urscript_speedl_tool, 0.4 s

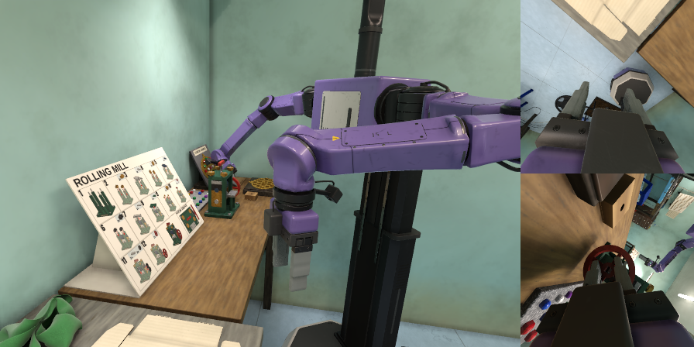R -113 394 1256, 33 46 -83, 70 -70 -11, 27. L 63 297 467, 1 100 0, -32 1 95, 65. Base. Camera 452, 1 25 97, 100 -4 0

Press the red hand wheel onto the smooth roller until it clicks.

speedl(in_tool([-0.009, 0.000, 0.011, -0.01, 0.01, 0.02]), a=5) # right
rq_move(217) # right
speedl(in_tool([0.000, 0.000, 0.000, 0.00, 0.00, 0.00]), a=5) # left
rq_move(79) # left
set_base([0.000, 0.000, 0.000])
